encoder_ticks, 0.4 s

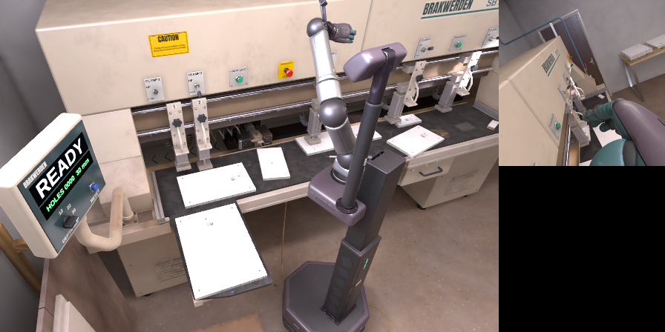R joints -90 33 -135 78 -22 72 112, 363 -180 833, 63 -62 -47, -67 -74 7, 96, tips 15 -12 123, 21 106 124, 4 106 125, -13 107 122, -28 104 102. Torso joints 907. Base. Camera -532 1078 1327, 59 -50 -64, -65 -76 0
1019,2428,512,2934,1796,2866,3321,96,15,-12,123,21,106,124,4,106,125,-13,107,122,-28,104,102,907,0,0,2048

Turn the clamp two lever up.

1015,2433,510,2945,1796,2861,3325,96,15,-12,123,21,106,124,4,106,125,-13,107,122,-28,104,102,864,0,0,2048
